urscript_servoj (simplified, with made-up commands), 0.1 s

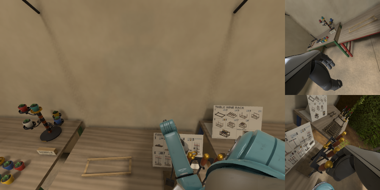R joints 0 1 29 107 -26 -115 102, 247 -448 1072, 15 12 -98, -76 -62 -19, 10, tips 18 35 122, 21 68 126, 5 53 122. L joints -63 33 12 104 48 -8 -13, 95 420 983, 0 0 -100, -100 0 0, 49, tips 15 -15 124, 21 -79 126, 4 -79 125. Torso joints 627. Base. Head -41 33. Camera 80 -58 1706, 64 -55 -54, -65 -76 0
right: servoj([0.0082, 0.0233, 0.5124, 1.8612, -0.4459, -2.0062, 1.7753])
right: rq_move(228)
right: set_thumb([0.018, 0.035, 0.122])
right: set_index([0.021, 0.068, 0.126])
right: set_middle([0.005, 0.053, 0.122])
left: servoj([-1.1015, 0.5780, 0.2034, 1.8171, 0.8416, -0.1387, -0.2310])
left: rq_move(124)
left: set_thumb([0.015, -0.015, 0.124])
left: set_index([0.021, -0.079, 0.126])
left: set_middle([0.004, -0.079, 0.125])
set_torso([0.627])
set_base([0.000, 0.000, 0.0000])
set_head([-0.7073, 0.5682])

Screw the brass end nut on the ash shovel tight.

right: servoj([0.0057, 0.0247, 0.5154, 1.8621, -0.4455, -2.0059, 1.7740])
right: rq_move(255)
right: set_thumb([0.022, 0.063, 0.108])
right: set_index([0.020, 0.033, 0.109])
right: set_middle([0.005, 0.054, 0.123])
left: servoj([-1.1015, 0.5766, 0.2042, 1.8181, 0.8406, -0.1401, -0.2313])
left: set_thumb([0.015, -0.014, 0.124])
set_base([0.000, 0.000, -0.0001])
set_head([-0.7063, 0.5682])
